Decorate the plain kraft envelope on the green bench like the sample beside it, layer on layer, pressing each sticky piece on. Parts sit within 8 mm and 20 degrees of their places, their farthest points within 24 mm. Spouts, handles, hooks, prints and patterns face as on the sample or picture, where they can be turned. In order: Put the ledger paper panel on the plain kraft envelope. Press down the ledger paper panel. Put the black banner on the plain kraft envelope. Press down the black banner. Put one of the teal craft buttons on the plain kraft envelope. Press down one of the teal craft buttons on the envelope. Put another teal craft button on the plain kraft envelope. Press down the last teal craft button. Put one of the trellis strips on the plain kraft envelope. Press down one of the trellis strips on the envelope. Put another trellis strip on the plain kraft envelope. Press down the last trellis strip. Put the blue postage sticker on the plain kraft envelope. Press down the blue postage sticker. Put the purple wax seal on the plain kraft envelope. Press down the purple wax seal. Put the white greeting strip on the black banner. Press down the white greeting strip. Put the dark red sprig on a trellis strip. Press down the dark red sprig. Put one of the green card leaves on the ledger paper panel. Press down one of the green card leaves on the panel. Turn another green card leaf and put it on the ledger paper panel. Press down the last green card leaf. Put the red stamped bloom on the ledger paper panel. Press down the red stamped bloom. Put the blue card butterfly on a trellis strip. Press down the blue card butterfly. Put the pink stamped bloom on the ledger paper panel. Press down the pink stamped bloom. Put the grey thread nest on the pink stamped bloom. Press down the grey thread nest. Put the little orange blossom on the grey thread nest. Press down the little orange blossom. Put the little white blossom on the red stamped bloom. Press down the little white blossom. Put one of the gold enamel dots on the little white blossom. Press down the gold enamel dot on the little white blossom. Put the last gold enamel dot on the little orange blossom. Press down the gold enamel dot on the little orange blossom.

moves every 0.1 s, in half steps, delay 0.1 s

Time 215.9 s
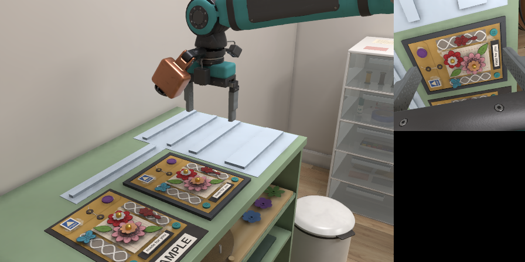C525 R503586460500600499583500444110

hold
hold
hold
hold
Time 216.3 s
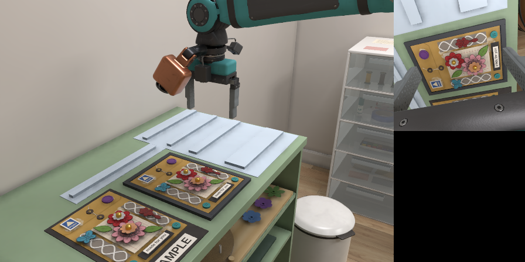C525 R504585461500600500583500444110

hold
hold
hold
hold
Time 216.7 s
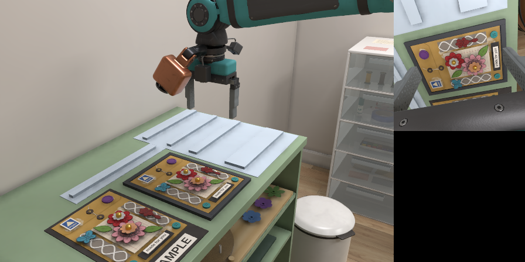C525 R504586461500600500583500444110

hold
hold
hold
hold
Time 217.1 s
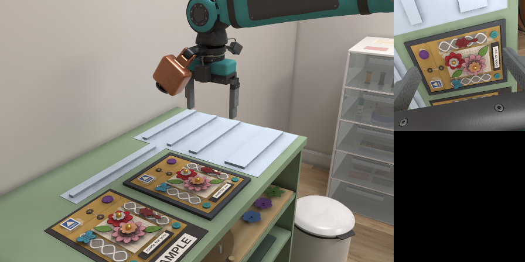C525 R504586461500600500583500444110

done
